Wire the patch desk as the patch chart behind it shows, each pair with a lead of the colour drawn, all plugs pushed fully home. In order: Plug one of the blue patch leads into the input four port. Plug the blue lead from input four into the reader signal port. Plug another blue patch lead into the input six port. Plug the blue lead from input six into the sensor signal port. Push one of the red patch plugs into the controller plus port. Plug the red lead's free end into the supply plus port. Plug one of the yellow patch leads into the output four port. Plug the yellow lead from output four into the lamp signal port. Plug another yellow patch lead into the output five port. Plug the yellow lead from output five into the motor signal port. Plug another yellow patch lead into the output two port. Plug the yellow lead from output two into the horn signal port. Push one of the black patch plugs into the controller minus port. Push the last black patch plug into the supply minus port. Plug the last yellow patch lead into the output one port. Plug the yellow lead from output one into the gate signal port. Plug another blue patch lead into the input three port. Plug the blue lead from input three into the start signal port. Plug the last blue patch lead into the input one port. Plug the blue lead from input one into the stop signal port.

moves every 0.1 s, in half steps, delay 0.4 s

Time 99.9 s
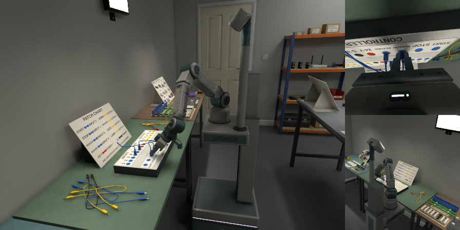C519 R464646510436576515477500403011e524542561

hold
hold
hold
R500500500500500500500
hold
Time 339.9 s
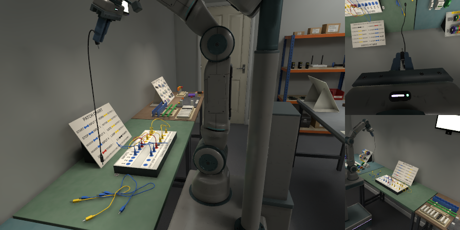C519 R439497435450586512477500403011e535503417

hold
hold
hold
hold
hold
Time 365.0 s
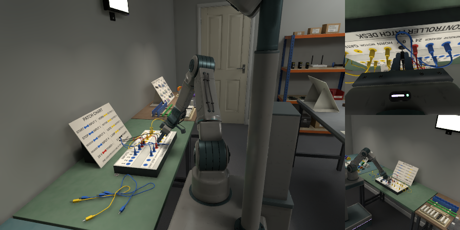C519 R473642541443581513477500403011e532527483

R498502499
R498506499
R500510500
R500512500
R500512500
R500512500
R500514500
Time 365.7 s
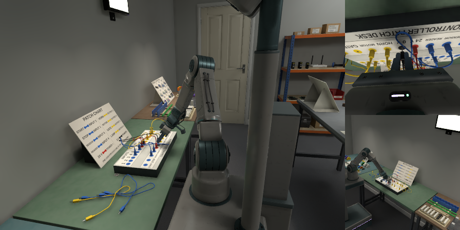C519 R473643541443581513477500403011e532528483

R500514500
R500518500
R500520500
R500520500
R500522500
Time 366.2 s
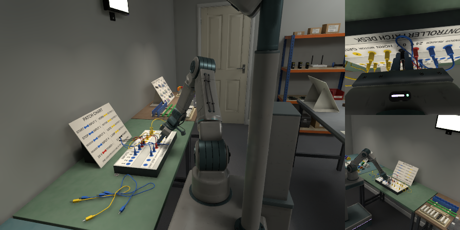C519 R473645541443581513477500403011e533529485

R499502502500500500500
R499502502499500497500
hold
hold
hold
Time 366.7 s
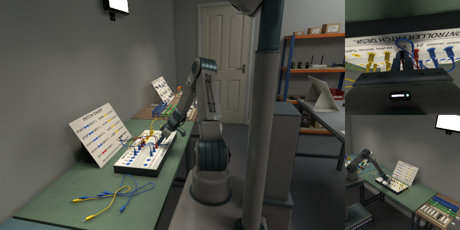C519 R473646541442580514477500403011e535530486

hold
R500502500498500499515
R500502500498500499510
hold
hold
hold
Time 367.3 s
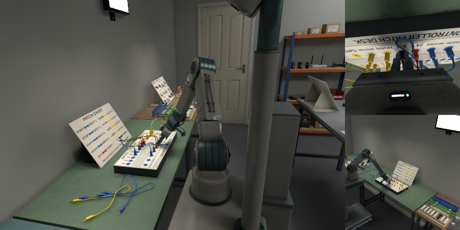C519 R473646541443581513478500403011e534530486

R500494500
R503488499
R508478497
R511468497
R513456498
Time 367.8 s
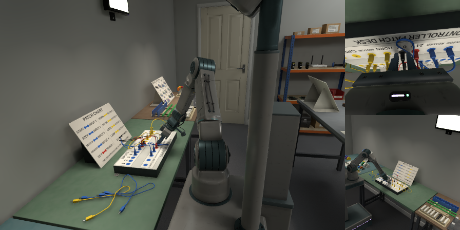C519 R473646541443581513478500403021e533530485

R514450496500500500506
R509448496
R501448494
R488452476499502497500
R475458453499508493500
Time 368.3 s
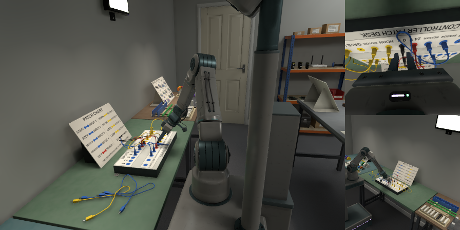C519 R476636540443581513477500403027e533524478

R466472432497516489500
R462486421495524484500
R461496423492528480500
R464502427491532479500
R467504430489534478500
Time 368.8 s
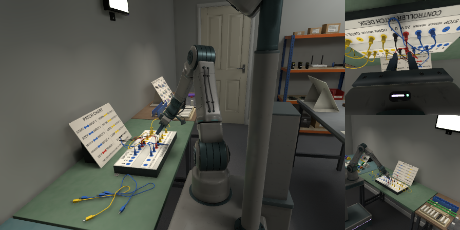C519 R471625531448584515471500404027e527514464

R466504432486534479500
R465504430484536478500
R462504426483538477500
R460504420480540478500
R460506418477542479500
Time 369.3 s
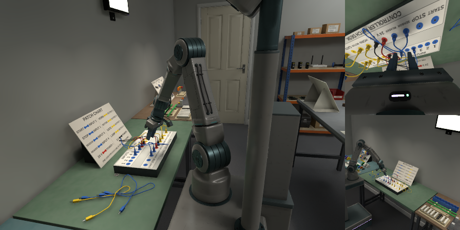C519 R462625511470594519445500417027e514509447

R458506417476544481500
R459506415473542483500
R461504419473540486500
R462506421473540488500
R460506418472542490500
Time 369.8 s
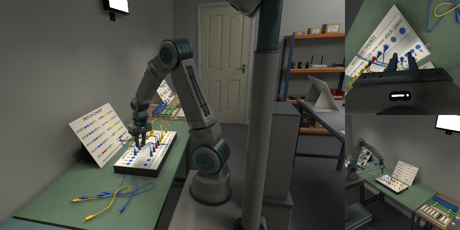C519 R452626490495600507418500443027e501510438

R456506411468544492500
R454506403464548495500
R451506400461550497500
R450506397462550500500
R450506397461552505500
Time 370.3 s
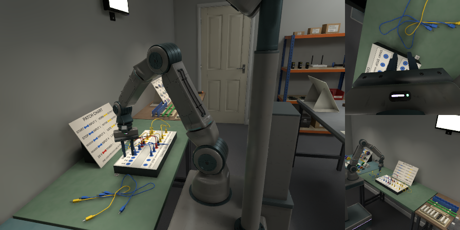C519 R441628467504598481402500479027e492514437

R450506397461552509500
R448506396461554514500
R448508393462554516500
R452516398466552518500
R455528409469548520500
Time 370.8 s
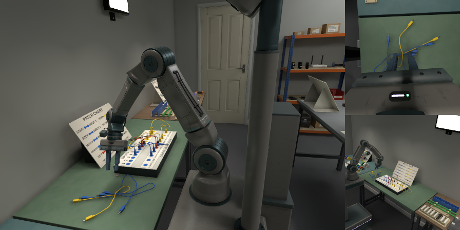C519 R427629440487585450403500526027e488516438

R464556427476540519500
R476582447485532515500
R487590473493520510500
R497580492497508505500
R502558501
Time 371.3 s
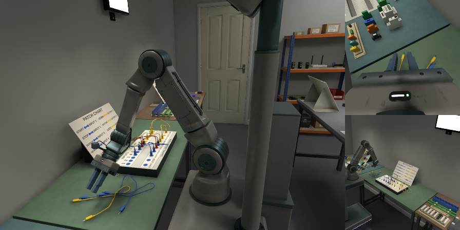C519 R415636414450563441424501565027e482520440

R502538501
R502518501
hold
hold
hold
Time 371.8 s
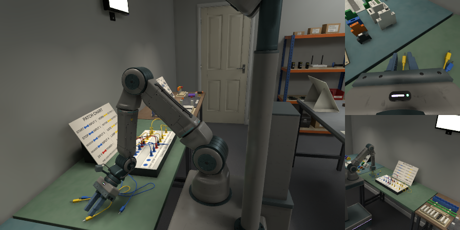C519 R413654410442559444430500572027e467534445

R500500500500502500500
R499502502500510500500
R497504501500516500500
R497506501500520500500
R498506504500522500500
R498508504500514500500
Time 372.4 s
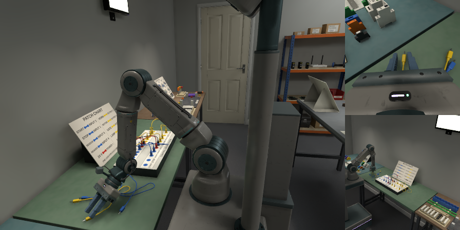C519 R413655410441559444431500573027e466534444

R500510500
R500512500
R500510500
R500510500
R500512500
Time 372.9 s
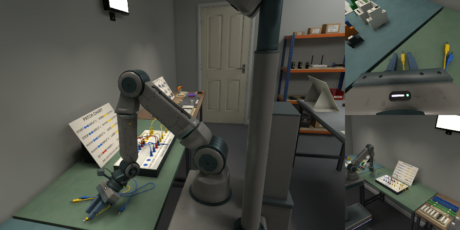C519 R412657411434559454443500582027e464535442

R500512500
R500512500
R500500500
hold
hold
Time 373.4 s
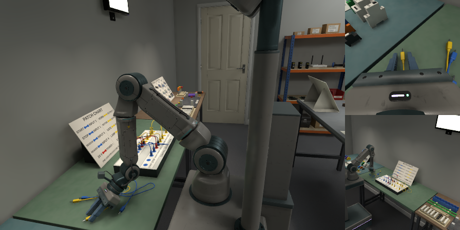C519 R412659411433558454443500582027e462538442

hold
hold
hold
R500500500500500500473
hold
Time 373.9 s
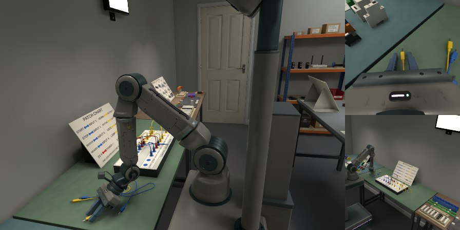C519 R412659411433559454443500582027e462538442

hold
hold
hold
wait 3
R502480501501500503500
R503456504503500506500
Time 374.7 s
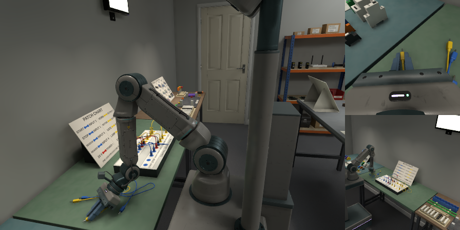C519 R412659411433559454443500582011e462538442

R506422519506496514500
R510398537511490522500
R513388557519480528500
R516392569525472529500
R514400580530468529500
R516404585536464530500
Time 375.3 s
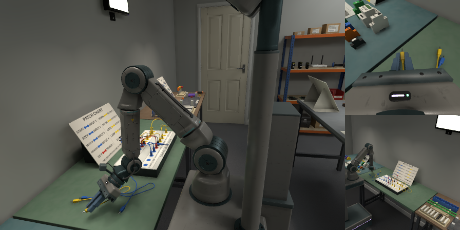C519 R414644415429554454441490580011e474526441

R514404582541462529500
R508404574545460526500
R503410563545460521500
R500416552546462520500
R496418543547462518500
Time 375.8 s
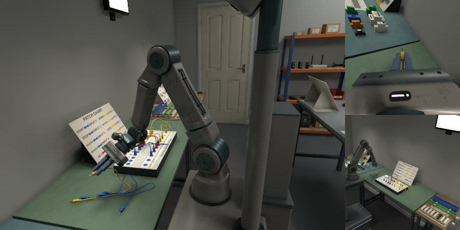C519 R418617436430549449429451550011e497512441

R494416537548462516500
R489416533550462513500
R487414529553462512500
R483416523553462510500
R483416520554464508500
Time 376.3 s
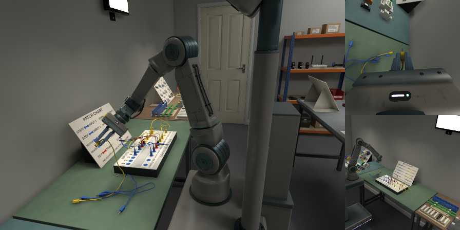C519 R418593450439561449431428496011e510507435

R480418517553466507500
R479416514554466506500
R479416514554468504500
R479412514556472505500
R478406516558474506500
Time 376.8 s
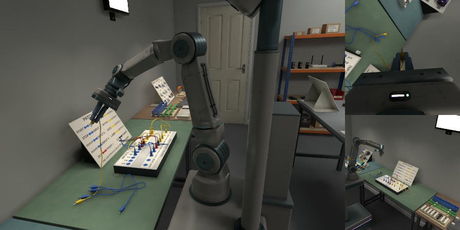C519 R414573456448577462446436445011e514506430

R477400517558476506500
R474392520553482510500
R471386521544488514500
R476398517529494513500
R481418515514498512500
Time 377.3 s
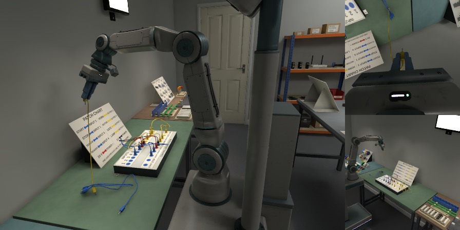C519 R408546460451587495472479406011e516505427

R485444512505500507500
R492466507
R495484502
hold
hold
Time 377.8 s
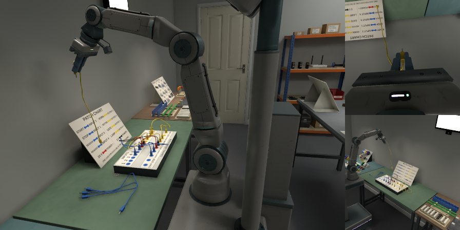C519 R402521465443581513478500402011e512506427

hold
hold
hold
hold
hold
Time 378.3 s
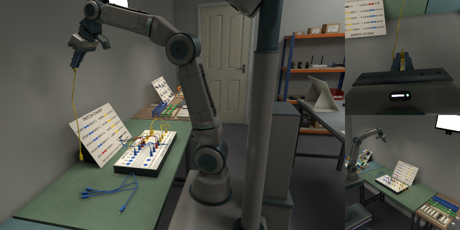C519 R401519465443581513478500402011e510506428

hold
hold
hold
hold
hold
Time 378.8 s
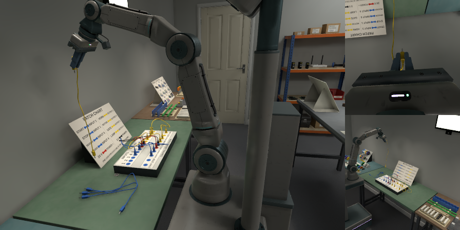C519 R401519465443581513478500402011e510506428

hold
hold
hold
hold
hold
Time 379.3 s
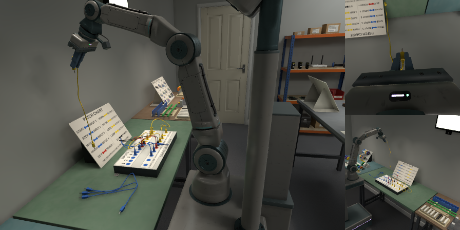C519 R401519465443581513478500402011e510506428

hold
hold
hold
hold
hold
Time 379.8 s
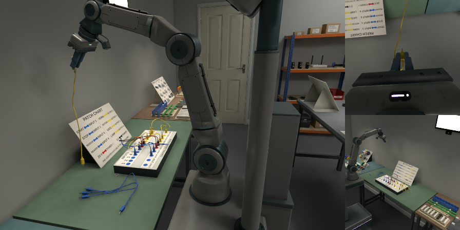C519 R401519465443581513478500402011e510506428

hold
hold
hold
hold
hold
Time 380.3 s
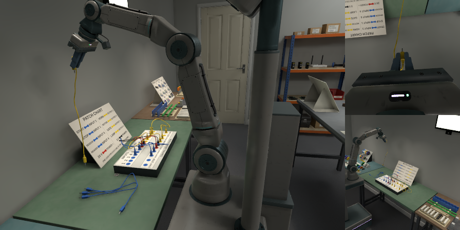C519 R401519465443581513478500402011e510506428

hold
hold
hold
hold
hold
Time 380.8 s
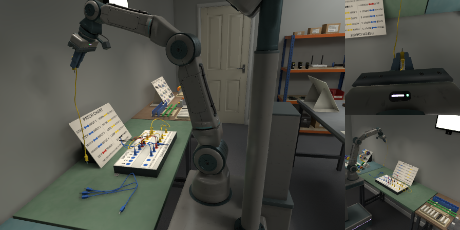C519 R401519465443581513478500402011e510506428

hold
hold
hold
hold
hold
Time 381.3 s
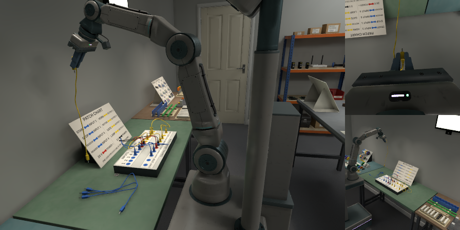C519 R401519465443581513478500402011e510506428

hold
hold
hold
hold
hold
